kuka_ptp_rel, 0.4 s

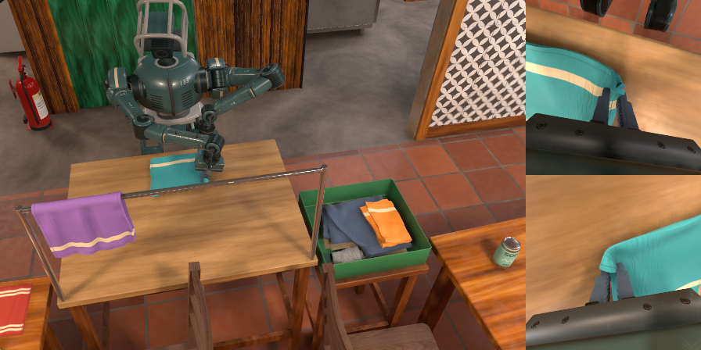R joints 90 -16 -91 47 91 -105 -115, 467 85 824, -13 -25 -96, -1 -97 25, 11. L joints 122 39 -124 137 90 -51 94, 325 93 824, 14 -23 -96, 0 97 -23, 13. Torso joints 253. Base. Camera 1934 -12 2242, -70 16 -69, 21 98 1

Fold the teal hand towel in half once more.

R: PTP_REL {A1 3.94, A2 8.32, A3 2.29, A4 10.36, A5 4.49, A6 -0.34, A7 2.30}
R: GRIP(6.7)
L: PTP_REL {A1 3.79, A2 -6.47, A3 6.85, A4 -4.00, A5 10.86, A6 -5.66, A7 -0.17}
L: GRIP(7.1)
SET_torso({t1 -1.1})
